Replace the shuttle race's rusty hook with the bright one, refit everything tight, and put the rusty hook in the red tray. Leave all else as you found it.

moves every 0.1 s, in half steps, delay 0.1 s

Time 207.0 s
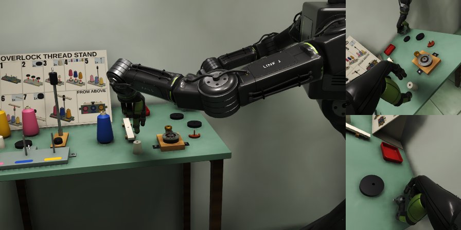C520 R510629628492600504410491543015t517526606i517568608m506543574r490540566l479539560e606566643 L468607520500600501490501400041t515481624i523425625m506425626r490460566l479462559e523560453

hold
hold
L501498497
L499500498
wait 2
Rt500502500i500498500
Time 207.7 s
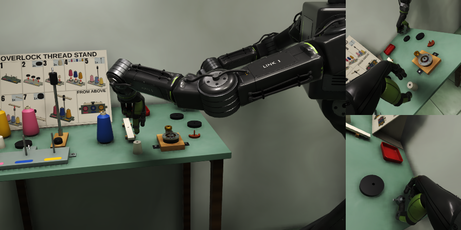C520 R510629628492600504410491543015t517526606i517568608m506543574r490540566l479539560e606566643 L467607520500600500490500400041t515481624i523425625m506425626r490460566l479461559e523560454

Rt500505500i500495500
hold
Ri500495500
Rt500502500i500495500
Ri500495500
Rt500502500i500495500
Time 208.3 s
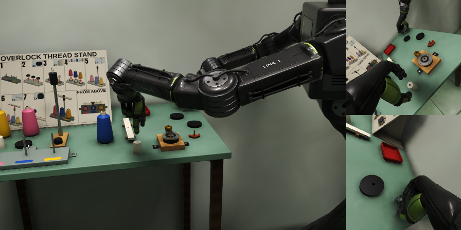C520 R510629628492600504410491543006t517531606i518561608m506543574r490540566l479539560e606566643 L467607520500600500490500400041t515481624i523425625m506425626r490460566l479461559e523560453

Rt500503500i500495500
Rt501504500i501495500
Rt500502500i500497500
Rt500501498i500498498m500500499r500500499l500500499
Rt501503497i501496496m500500497r500500497l500500497
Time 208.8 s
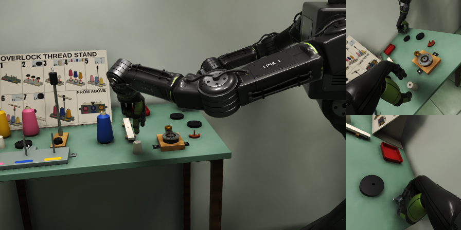C520 R510629628492600504410491543001t517533607i518556609m506543574r490540566l479539560e606566643 L467607520500600500490500400041t515481624i523425625m506425626r490460566l479461559e523560453

Rt501505497i501494496l501500497
Ri501495498m500500497r500500497
Rt500505498i501494498m500500497r500500497l501501497
Ri501494497m500500497
Rm500500497r500500497l500500498
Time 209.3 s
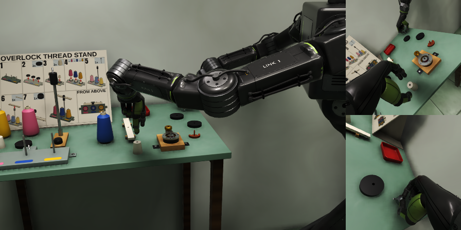C520 R510630628492600504410491543001t518534606i519556608m506544570r490540562l479540556e606566643 L467607520500600500490500400041t515481624i523425625m506425626r490460566l479461559e523560453

R501496497m500500497r500501497l500500498
R501480497
R501456497m500500497r500501497l500501498
R501440491
R501436483
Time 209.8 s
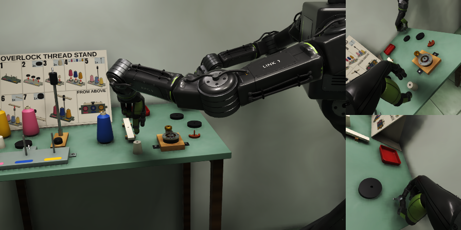C520 R509624628492600504410491543001t518534606i519556608m507544565r490541558l478541553e606564644 L467608520500600500490500400041t515481624i523425625m506425626r490460566l479461559e523560453

R496444468m500501498r500501499l500501499
R493456452
R489470428500498500500
R487484410r499501499
R485494397500498500500e441532467
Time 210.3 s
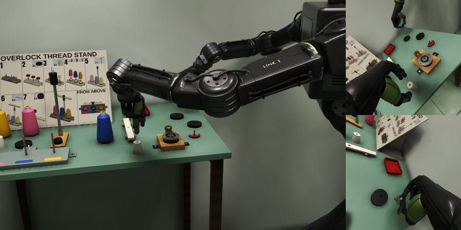C520 R507613615492600504410491542001t518534606i519556608m507545563r490542556l478542551e601564643 L467608520500600500490500400041t515481624i523425625m506425626r490460566l479461559e523560453

R484496394500496500500
R482496394
R485498396
R485496396500498500500
R484496394e431524438
